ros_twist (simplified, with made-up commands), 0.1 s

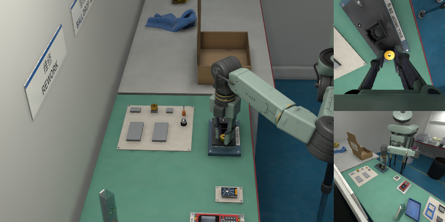R 592 24 61, 0 0 -100, -76 64 0, 24. Base. Camera 892 1244 1059, -8 -81 -58, -99 13 -4

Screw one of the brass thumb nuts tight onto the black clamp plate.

twist: {linear: {x: 0.000, y: 0.000, z: 0.000}, angular: {x: 0.00, y: 0.00, z: -2.28}}
gripper: {position: 0.019}
cmd_vel: {linear: {x: 0.000, y: 0.000}, angular: {z: 0.00}}
